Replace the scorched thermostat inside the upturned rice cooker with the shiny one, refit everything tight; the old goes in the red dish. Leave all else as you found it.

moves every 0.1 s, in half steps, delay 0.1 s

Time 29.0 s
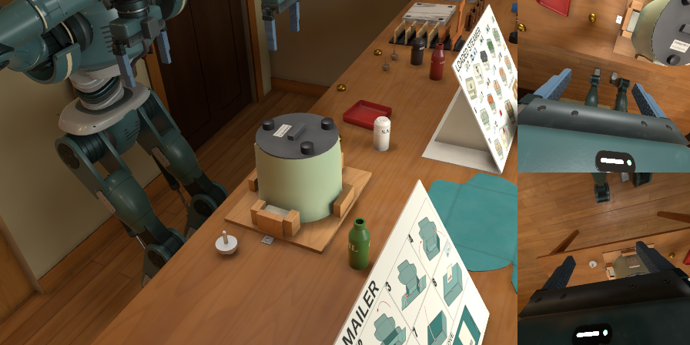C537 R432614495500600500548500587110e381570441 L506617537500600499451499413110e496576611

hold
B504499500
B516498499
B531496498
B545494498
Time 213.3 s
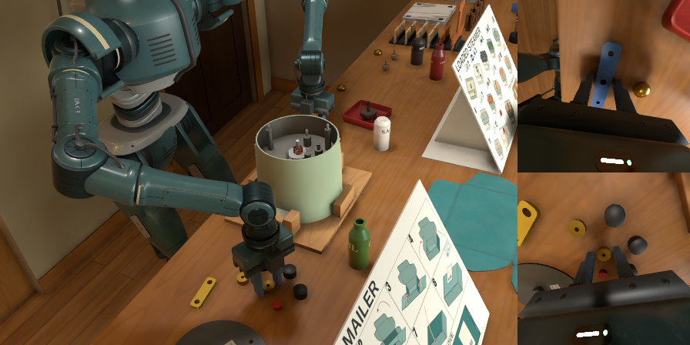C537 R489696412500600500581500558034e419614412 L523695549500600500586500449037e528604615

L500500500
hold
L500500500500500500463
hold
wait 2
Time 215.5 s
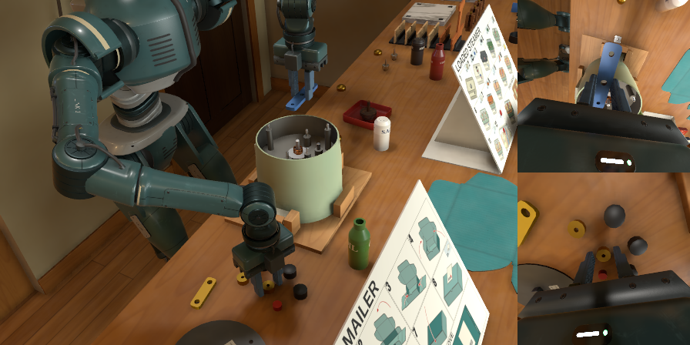C537 R489696412500600500581500558034e419614412 L513640499500600501586500449025e529578567

Re501494498 L480528394e470516399
L488534429
L497536465
L501534490
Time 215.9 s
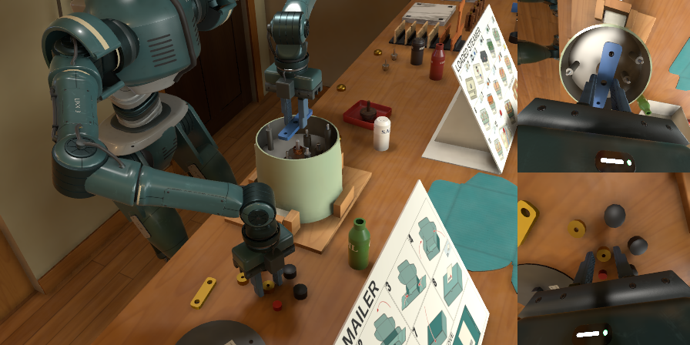C537 R489696412500600500581500558034e419613412 L509646479500600501586500449025e524582552

L501526498
L502514501
hold
L502500501
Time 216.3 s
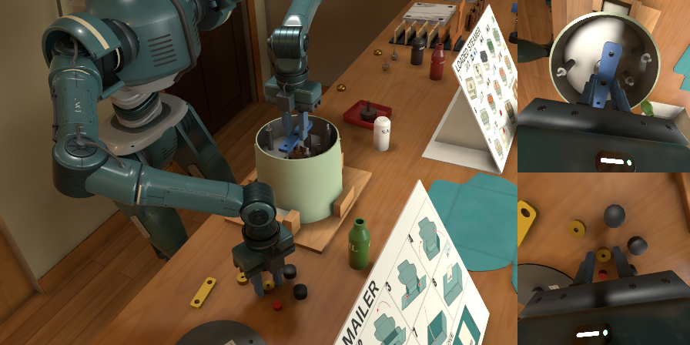C537 R489696412500600500581500558034e419613412 L509650479500600500586500449025e525584551

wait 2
L500502500
L502506501
L504508501
L502510501
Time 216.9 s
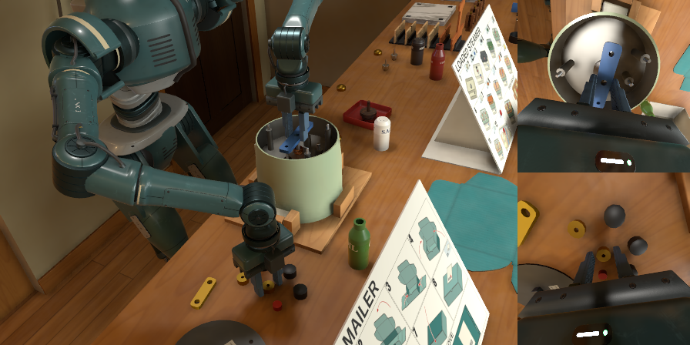C537 R489696412500600500581500558034e419613412 L509651479501600500586500449025e525584551

L500512500
L500512500
L500512500
L500512500
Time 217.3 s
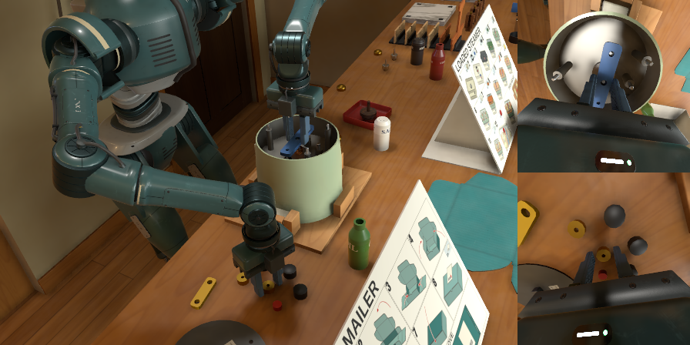C537 R489696412500600500581500558034e419613412 L510653479500600500586500449025e525586551

L500512500
L500510500
L500510500
L500510500
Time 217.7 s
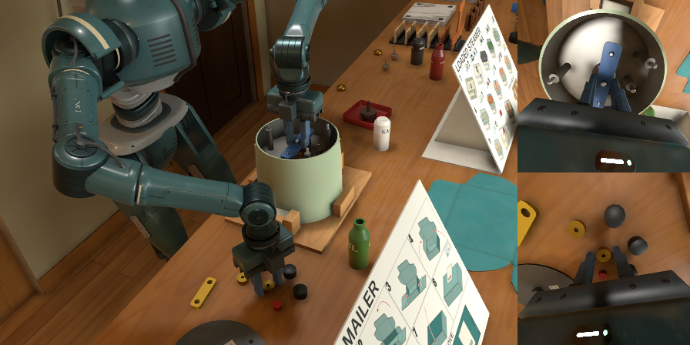C537 R489696412500600500581500558034e419613412 L510656479501600500586500449025e525587551

hold
L500502500
hold
hold
R500500500500500500466 L499502502500500500513
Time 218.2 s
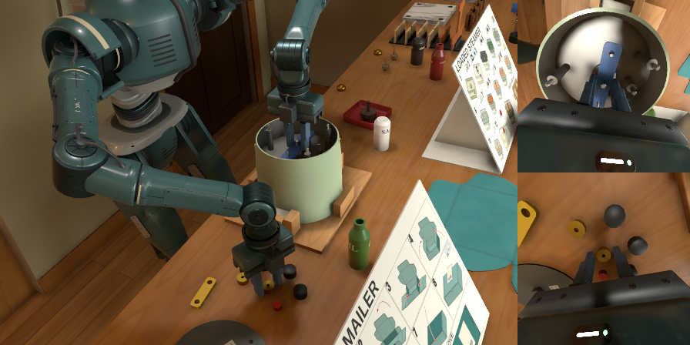C537 R489696412500600500581500558034e419613412 L510657479500600500586500449025e525587551

hold
L500502500
hold
hold
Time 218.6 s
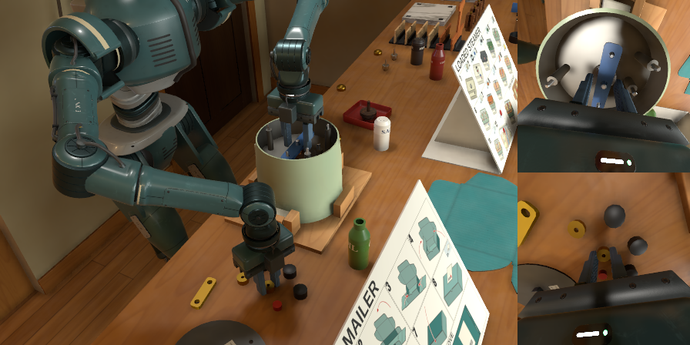C537 R489696412500600500581500558022e419613412 L510657479500600500586500449038e525587551

hold
R500482500500496500500 L500484500
R499450502500488500500 L500454500
R503414509500476500500 L503436505
R508388522500464500500 L506436513
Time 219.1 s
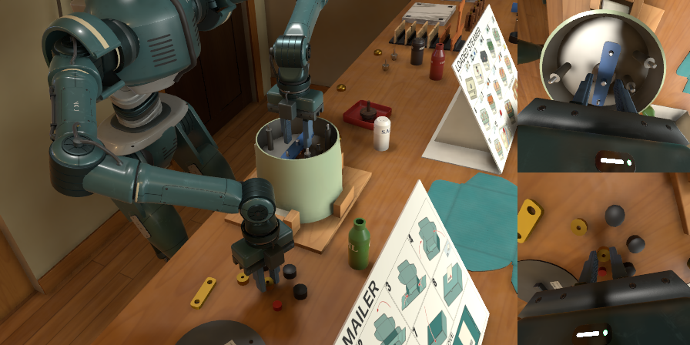C537 R489689412500600500578500563022e417609411 L510651479500600500586500449038e525584552

R511382537500456500500 L516450535
R518382554500454500500 L533458566
R522394573500454500500 L547464594
R528406585500454500500e539458511 L553468606e517492563
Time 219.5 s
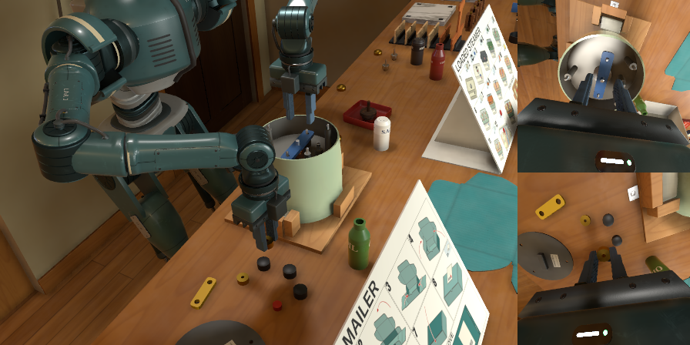C537 R492664421501600500555500584022e419600411 L515641489501600500586499449038e529579566

R532420595499454502500 L554472611e515484614
R534430602501454503500 L555474613499500502500
R537440611502454501500 L558476618
R537450616500454500500 L556480616
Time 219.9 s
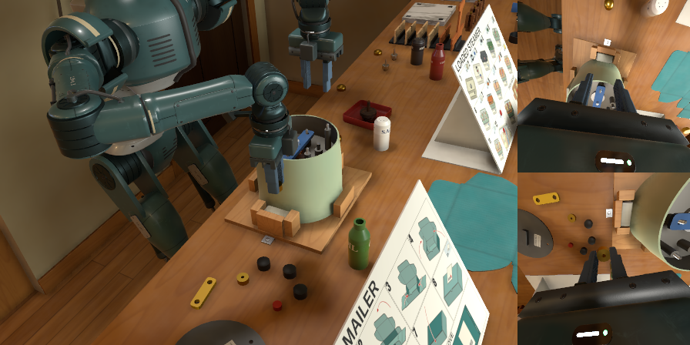C537 R499647442500600500523500597022e431593415 L526634513500600499586499449038e531577591

R539460616500454500500 L556482611
R540470619500454500500 L556484611
R540480621500454500500 L547490598e475512587
R540490621501456498500 L536496575e478506560
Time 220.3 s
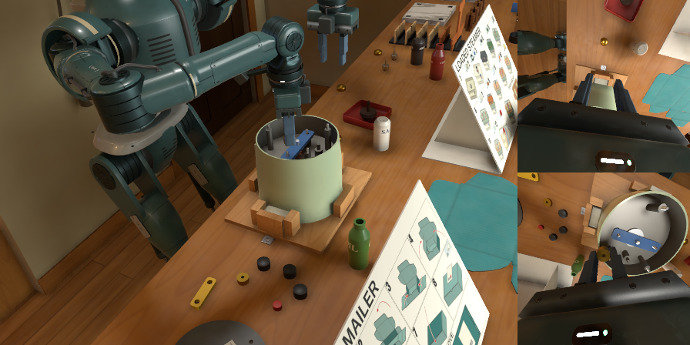C537 R508640467500600499489501599022e448589426 L538631536500600499586499449038e527580613

R536502607503460499500 L524502548
R529512583502468501500 L514504528
R520518555500478500500 L508506515
R509520530501486498500
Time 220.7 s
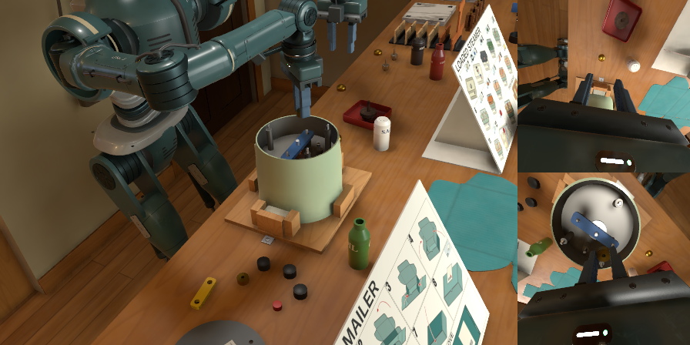C537 R514640486500600500465500594022e458590435 L543631546500600500586500449038e525582618

R503514511501492498500
hold
R500502500
hold
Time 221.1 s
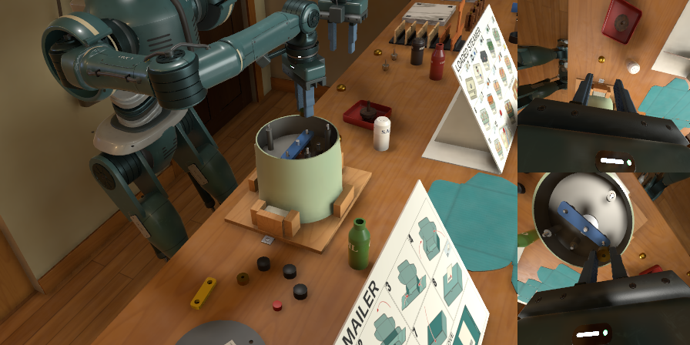C537 R515643490500600500458500591022e460591438 L543631546500600500586500449038e525582619

hold
hold
R502526501500488500500
R504552501500478500500
R503554499500482500500
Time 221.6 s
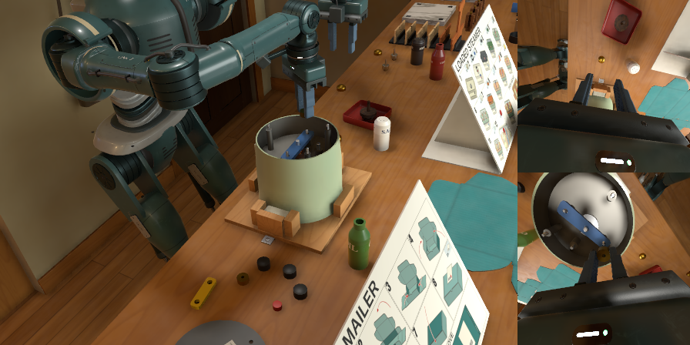C537 R515647490500600500453500588022e461594438 L543631546500600500586500449038e525582619

R501536498500492500500
R500524500
R499520502
hold
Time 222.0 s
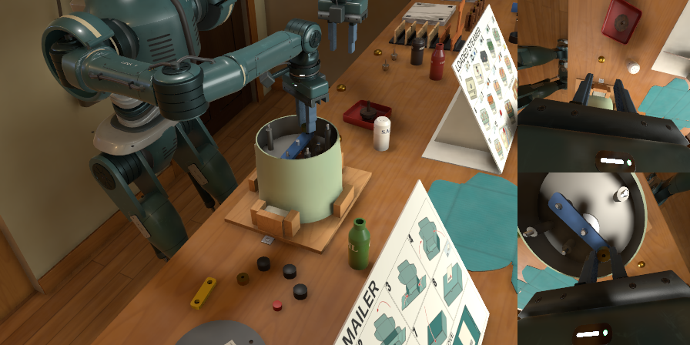C537 R516654490500600500448500585022e461597438 L543631546500600500586500449038e525582619

hold
R501502498500550500500
R500502500500598500500
R500502500500620500500
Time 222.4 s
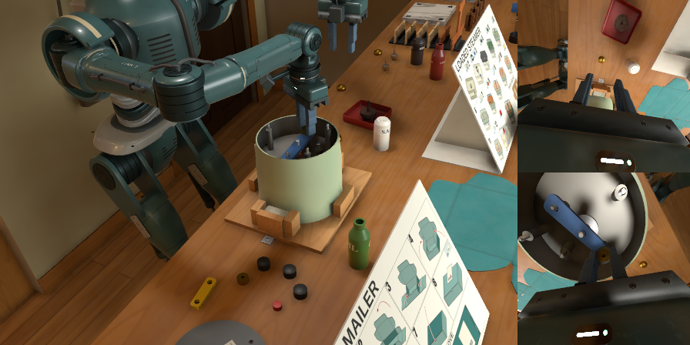C537 R516655490500600500469500595022e461598438 L543631546500600500586500449038e525582619

R500502500500622500500
R500502500500622500500e500494500
R500502500500622500500
R500502500500624500500
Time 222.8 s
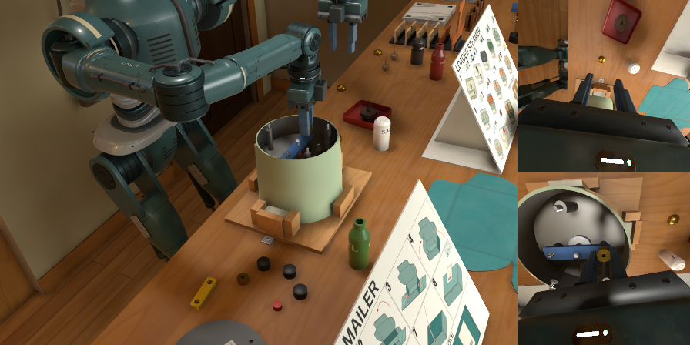C537 R516655490500600500553500585022e461597438 L543631546500600500586500449038e525581619

R500502500502620501500
R498502499502622501500
R498502499500622500500
R500502500500620500500
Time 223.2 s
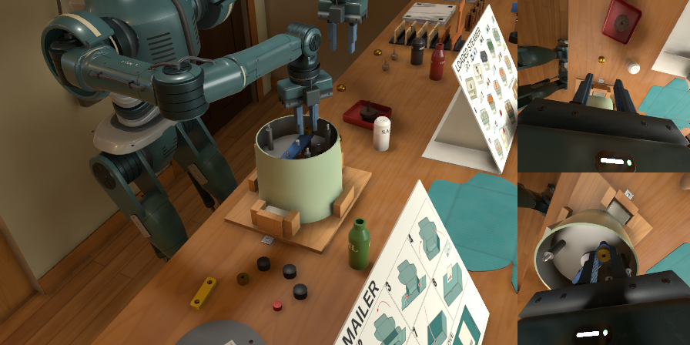C537 R516655490500600500599500513022e461597438 L543632546500600500586500449038e525581619

R500502500502622501500e500496500
R500502500502622501500
R498502499500622500500
R498502499500622500500
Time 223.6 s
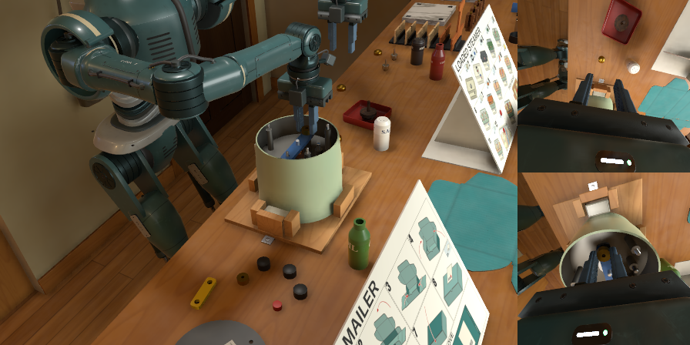C537 R515655490500600500573500432022e461596438 L543631546500600500586500449038e525581619

R500502500502620501500
R500502500502622501500
R500502500502622501500e501490503
R500502500501622503500
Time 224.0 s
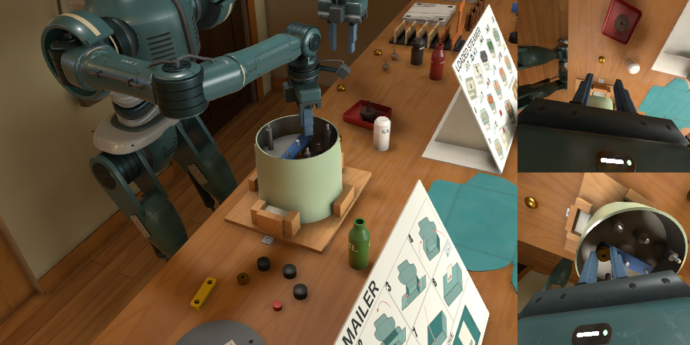C537 R515655490501600500494500400022e461595438 L543631546500600500586500449038e525582619

R500502500501622503500
R500502500500622500500
R500502500500620500500 L500500500
R500502500500622500500
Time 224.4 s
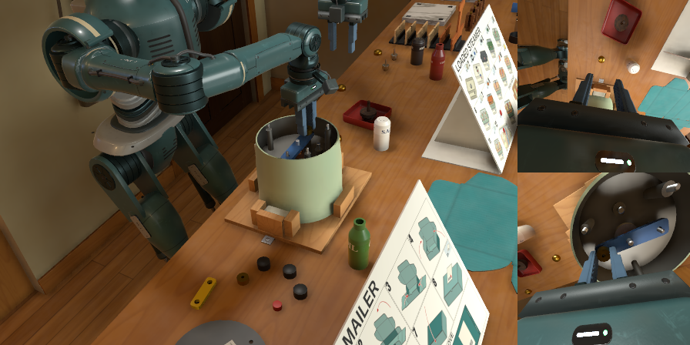C537 R515655490500600500419500441022e461594438 L543631546500600500586500449038e525582619

R500502500500622500500
R500502500502622501500
R500502500502614501500
R500502500500572500500
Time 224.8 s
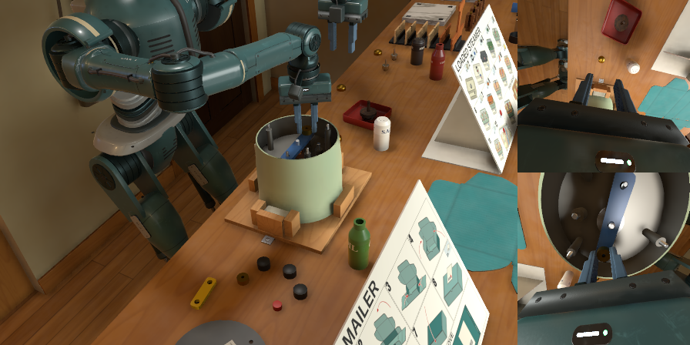C537 R516655490500600500403500525022e461593438 L543631546500600500586500449038e525582619

R500502500500526500500
hold
hold
R498502499500496500512
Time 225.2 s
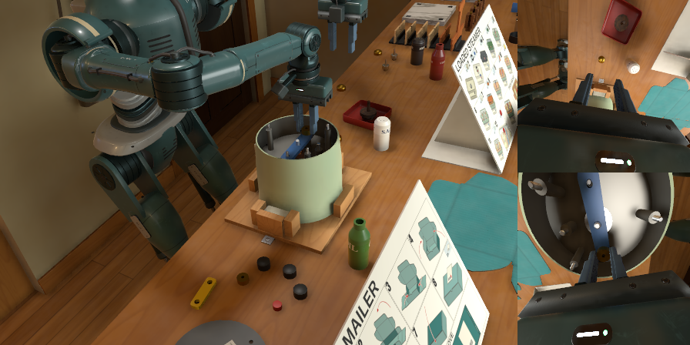C537 R516655490500600500411500545022e461593438 L543631546500600500586500449038e525582619

R499500497500484500500
R501500498500444500500
R500498500500402500500
R500500500500382500500
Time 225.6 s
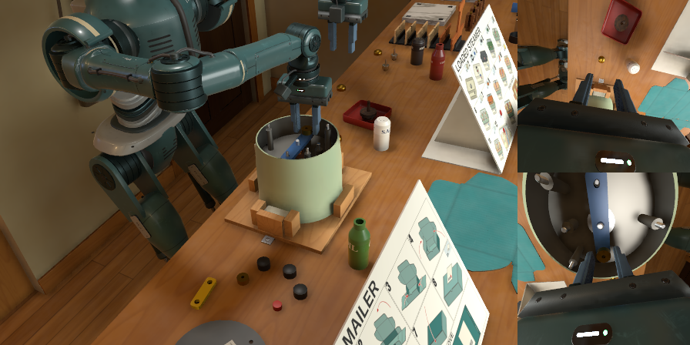C537 R515655490500600500404500529034e461593438 L543631546500600500586500449038e525582619

R500500500500378500500
R500500500500378500500
R500500500500378500500
R500500500500376500500
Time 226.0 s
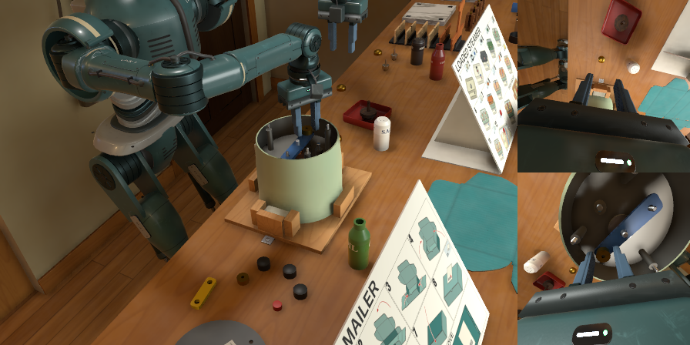C537 R515655490500600500423500437034e461595438 L543631546500600500586500449038e525582619

R500500500501376498500
R500500500501378498500
R500500500500378500500
R500500500498378499500
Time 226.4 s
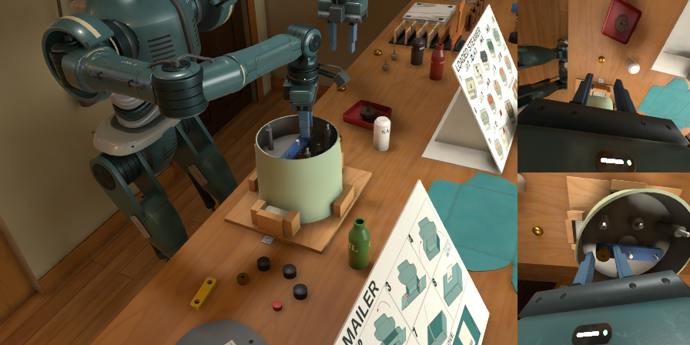C537 R515655490500600500502500400034e461596438 L543631546500600500586500449038e525582619

R502500501500378500500
R500500500500378500500e500496500
R500500500500378500500
R500500500501376498500
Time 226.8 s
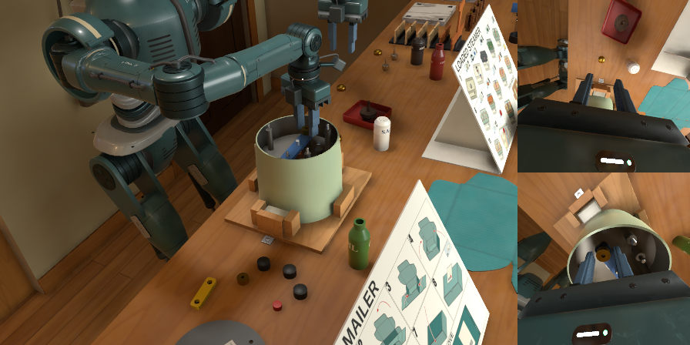C537 R515655490500600500571500429034e461596438 L543631546500600500586500449038e525582619

R500500500500378500500
R500500500500378500500
R500500500500376500500
R500500500500376500500
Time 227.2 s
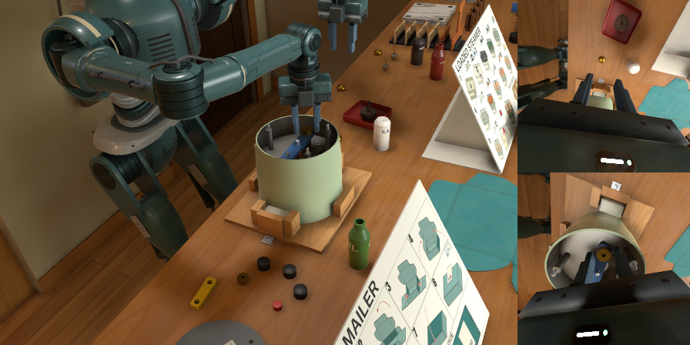C537 R515655490500600500598500522034e461597438 L543631546500600500586500449038e525582619

R500500500500376500500
R500500500500378500500
R500500500500386500500
R500500500500428500500
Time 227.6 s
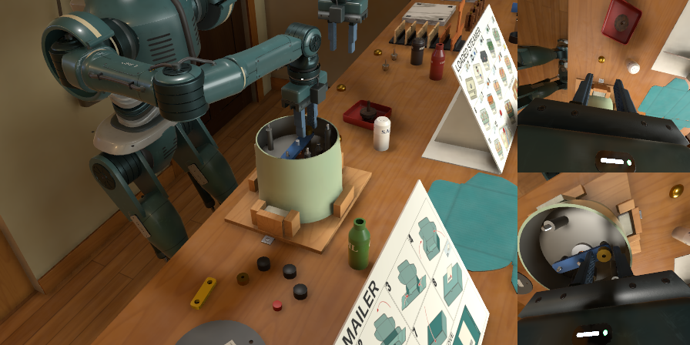C537 R515655490500600500544500590034e461597438 L543631546500600500586500449038e525582619

hold
hold
hold
R500500500500504500466
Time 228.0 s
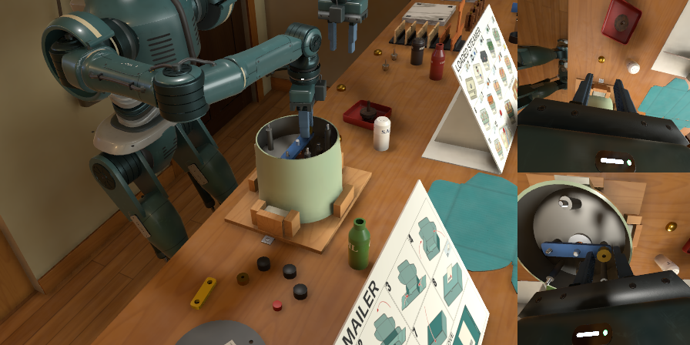C537 R515655490500600500524500597034e461597438 L543631546500600500586500449038e525582619

R500500500500514500500
R500500500500554500500
R501500498500598500500
R501500498500618500500
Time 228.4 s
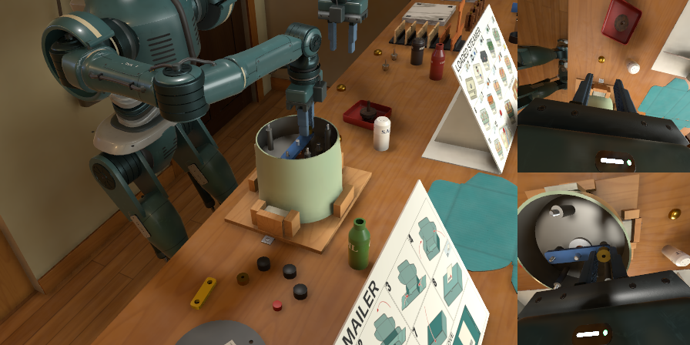C537 R515655490500600500558500581022e461597438 L543631546500600500586500449038e525582619

R501502498500622500500
R501502498500624500500e500494500
R501502498500624500500
R501502498500622500500
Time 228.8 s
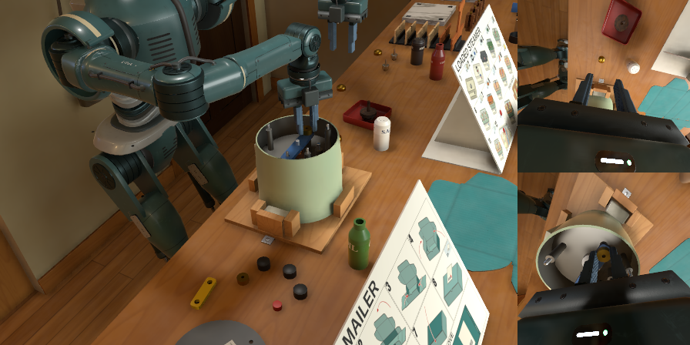C537 R516655490500600500600500506022e461597438 L543631546500600500586500449038e525581619

R501502498500622500500
R499502497500622500500
R498502499502624501500
R498502499502624501500
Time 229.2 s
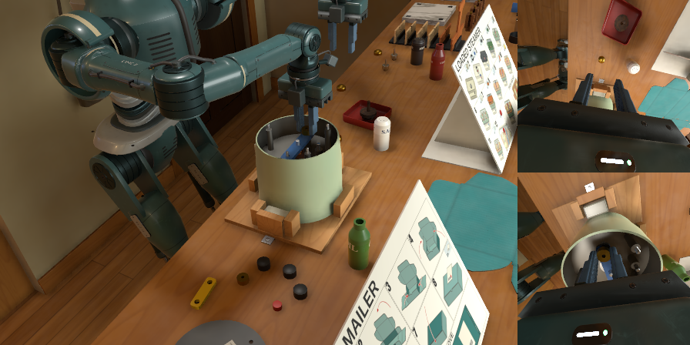C537 R516655490501600500568499426022e461596438 L543631546500600500586500449038e525581619

R498502499501622503500e501490503
R498502499501624503500
R498502499499624502500
R498502499500622500500
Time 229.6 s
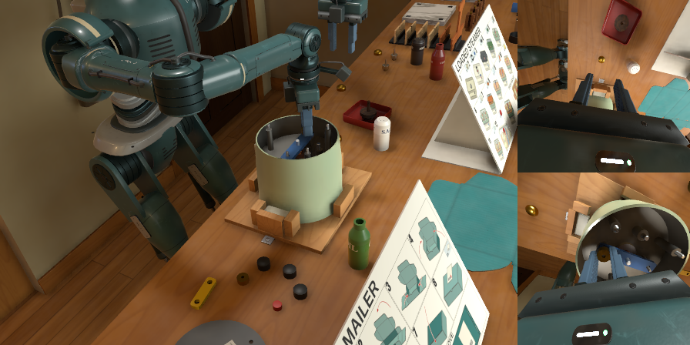C537 R516655490500600500485500401022e461595438 L543631546500600500586500449038e525582619

R498502499500622500500
R498502499502622501500
R500502500502624501500
R500502500502624501500
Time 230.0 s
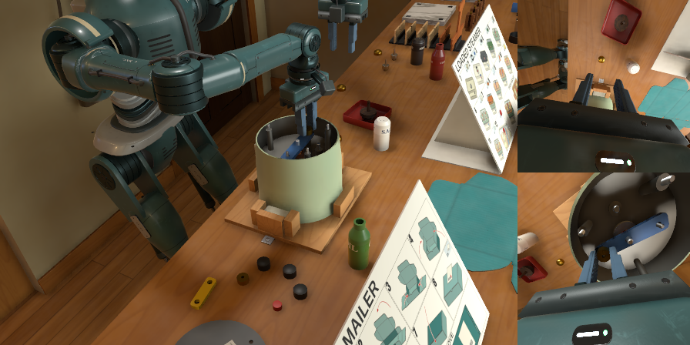C537 R516655490500600500420500440022e461594438 L543631546500600500586500449038e525582619

R500502500500622500500
R500502500500622500500
R500502500502614501500
R500502500502574501500
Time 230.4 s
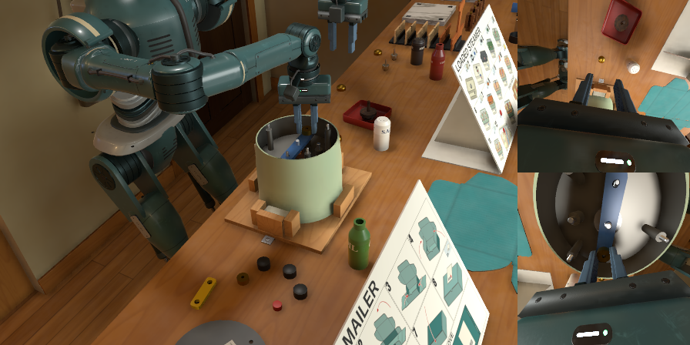C537 R516655490500600500406500533022e461594438 L543631546500600500586500449038e525582619

hold
R500502500500506500500
hold
hold
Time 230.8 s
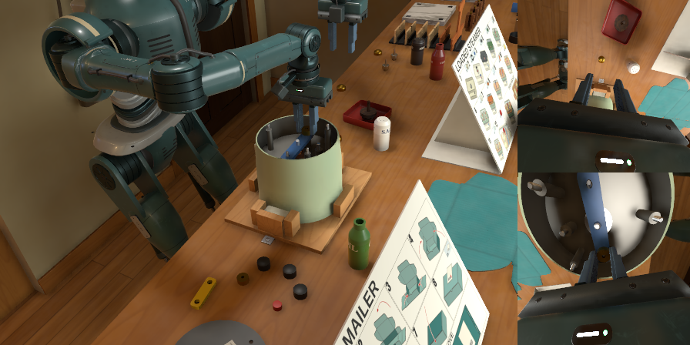C537 R515655490500600500411500546022e461593438 L543631546500600500586500449038e525582619

R500500500500494500512
R500500500500484500500
R500500500500444500500
R500500500500402500500
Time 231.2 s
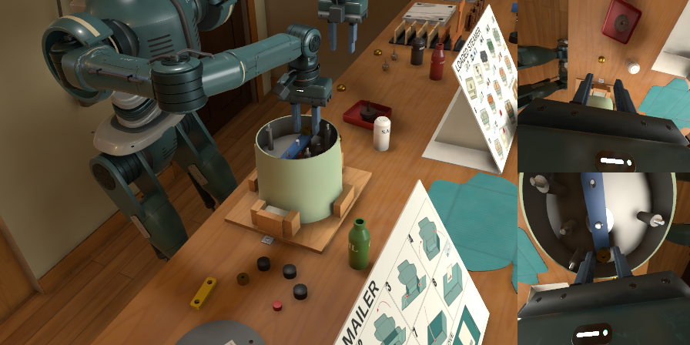C537 R515655490500600500404500529034e461594438 L543631546500600500586500449038e525582619

R501500498500382500500
R501500498500378500500
R500500500500376500500
R499500502500376500500
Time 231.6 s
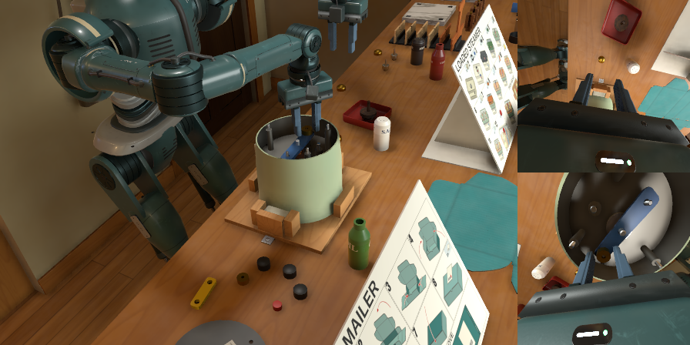C537 R515655490500600500416500445034e461595438 L543631546500600500586500449038e525582619

R499500502498378499500
R500500500499376497500
R500500500500378500500
R501500498500378500500
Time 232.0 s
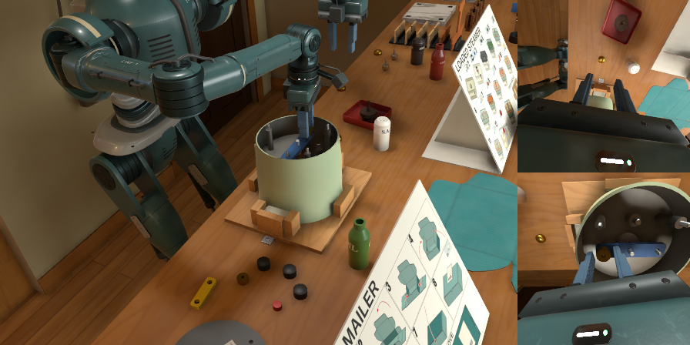C537 R515655490500600500490500400034e461596438 L543631546500600500586500449038e525582619

R500500500500378500500
R500500500500378500500
R500500500500378500500e500498500
R500500500500376500500
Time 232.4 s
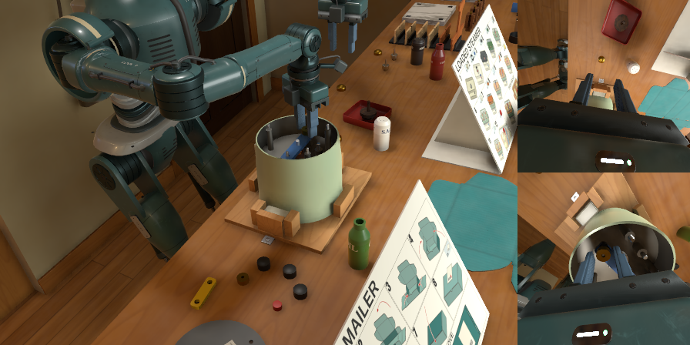C537 R515655490500600500563500422034e461597438 L543631546500600500586500449038e525582619

R500500500500378500500
R500502500500376500500
R500500500500378500500
R500500500500376500500
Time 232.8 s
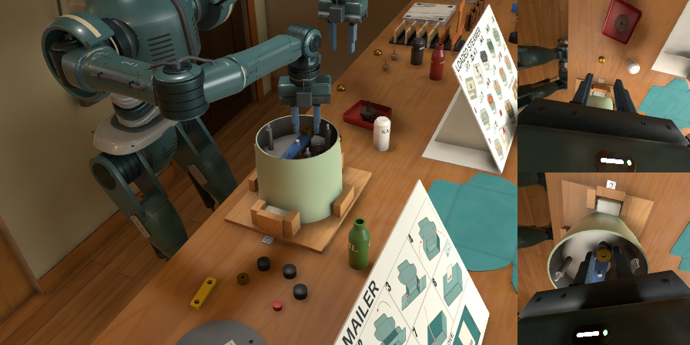C537 R515655490500600500599500512034e461597438 L543631546500600500586500449038e525582619

R500500500500378500500
R500500500500376500500
R500500500500378500500
R500500500500386500500
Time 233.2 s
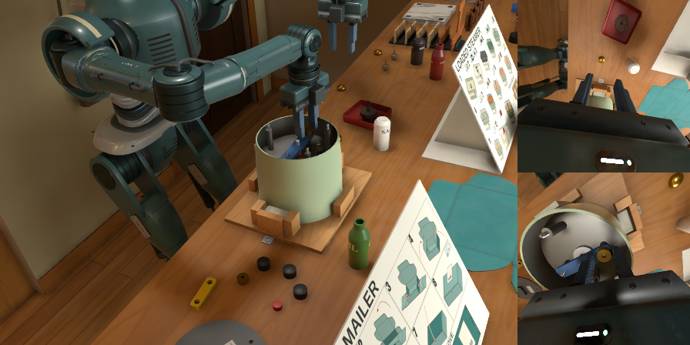C537 R515655490500600500554500584034e461597438 L543631546500600500586500449038e525582619

R500500500500426500500
R500500500500472500500
hold
R500500500500500500500
